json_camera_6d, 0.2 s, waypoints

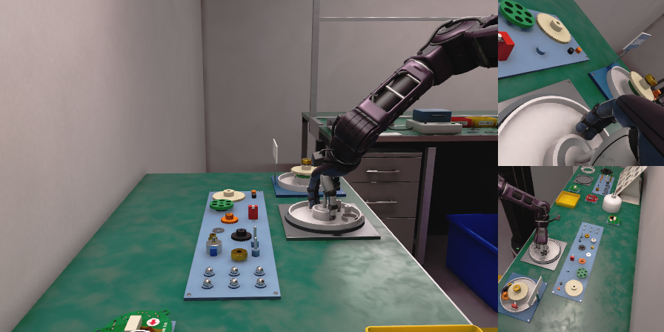R 157 87 873, 3 97 24, -33 -22 92, 61, tips 13 3 104, 20 76 106, 5 76 106, -8 34 54, -18 33 49. Base. Camera 332, -1 -97 -24
{"arm": {"position": [0.157, 0.087, 0.873], "rotation": [-0.944, 0.107, -0.311, -0.328, -0.219, 0.919], "gripper": 0.061, "thumb": [0.013, 0.003, 0.104], "index": [0.020, 0.076, 0.106], "middle": [0.005, 0.076, 0.106], "ring": [-0.008, 0.034, 0.054], "little": [-0.018, 0.033, 0.049]}, "base": [0.000, 0.000, 0.000]}

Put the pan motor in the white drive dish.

{"arm": {"position": [0.157, 0.040, 0.862], "rotation": [-0.898, 0.133, -0.419, -0.438, -0.206, 0.875], "gripper": 0.061, "thumb": [0.013, 0.002, 0.104], "index": [0.020, 0.076, 0.106], "middle": [0.005, 0.076, 0.106], "ring": [-0.008, 0.034, 0.055], "little": [-0.018, 0.033, 0.050]}, "base": [0.000, 0.000, 0.000]}
